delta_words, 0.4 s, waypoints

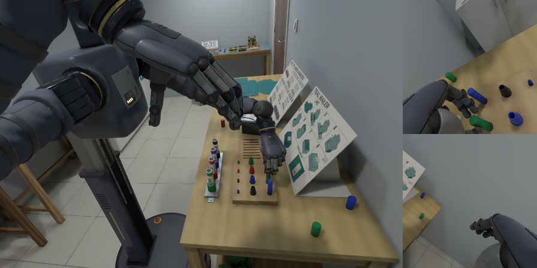R -31 138 279, 0 100 0, 99 0 -12, 96, tips 15 -12 123, 21 106 124, 4 106 125, -13 107 122, -28 104 102. L 179 564 624, 0 100 0, -11 0 99, 20, tips 15 -29 125, 24 -64 126, 7 -64 126, -10 -40 66, -21 -39 59. Base. Camera 657, -7 52 85, 99 13 0

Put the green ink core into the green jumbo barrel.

R right 0 L left 1 down 4 near 1 tipaway 0 close 20t500492500i500511500m500509500r500500500l501500499 B500500500
